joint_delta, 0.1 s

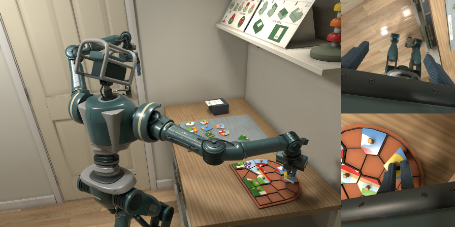R joints 116 104 -108 53 -87 77 -41, 245 -791 73, 33 -6 -94, -19 -98 0, 11. L joints 153 31 -120 90 -39 99 -131, 386 158 389, 0 0 -100, 0 -100 0, 110. Torso joints 358. Base. Camera -760 -851 834, 75 49 -44, 52 -85 -7

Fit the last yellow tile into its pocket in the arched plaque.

R503477475416538504398489 B500500500
